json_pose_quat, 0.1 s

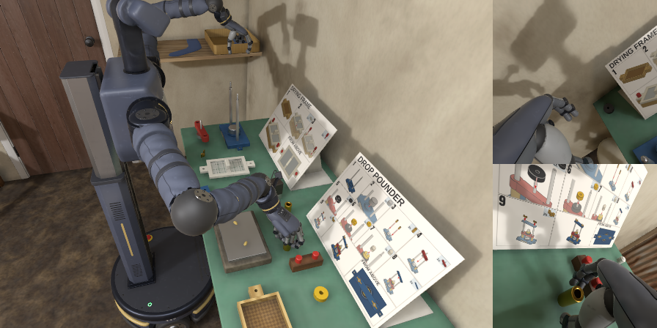R 433 -418 43, 0 0 -100, 69 -72 0, 44, tips 15 17 124, 24 76 125, 6 76 125, -10 40 66, -21 39 60. L 480 400 381, 0 0 -100, -100 0 0, 68, tips 15 -5 124, 24 -88 125, 6 -89 126, -10 -41 66, -21 -39 59. Base. Camera 125 -992 837, 22 76 -61, 96 -26 2
{"right": {"position": [0.433, -0.418, 0.043], "rotation": [0.000, 0.927, 0.374, 0.000], "gripper": 0.044, "thumb": [0.015, 0.017, 0.124], "index": [0.024, 0.076, 0.125], "middle": [0.006, 0.076, 0.125], "ring": [-0.010, 0.040, 0.066], "little": [-0.021, 0.039, 0.060]}, "left": {"position": [0.480, 0.400, 0.381], "rotation": [0.001, -0.707, 0.707, 0.002], "gripper": 0.068, "thumb": [0.015, -0.005, 0.124], "index": [0.024, -0.088, 0.125], "middle": [0.006, -0.089, 0.126], "ring": [-0.010, -0.041, 0.066], "little": [-0.021, -0.039, 0.059]}, "base": [0.000, 0.000, 0.000]}

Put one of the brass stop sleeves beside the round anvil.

{"right": {"position": [0.434, -0.417, 0.034], "rotation": [0.001, 0.927, 0.374, 0.001], "gripper": 0.036, "thumb": [0.015, 0.021, 0.124], "index": [0.024, 0.071, 0.125], "middle": [0.006, 0.071, 0.125]}, "left": {"ring": [-0.010, -0.041, 0.065]}}
